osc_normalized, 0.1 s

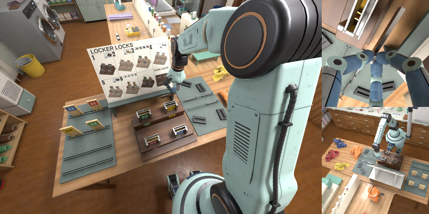R 487 67 201, -4 5 -100, 98 21 -2, 3, tips 0 -11 147, 7 6 146, -6 6 145. Base. Camera 42 201 715, 55 -8 -83, -14 -99 0

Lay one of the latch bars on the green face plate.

[-0.058, 0.138, 0.011, 0.008, 0.009, 0.008, 1.00, 0.000, 0.000, 0.000, 0.000, 0.000, 0.000, 0.000, 0.000, 0.000, 0.000, 0.000, 0.000]
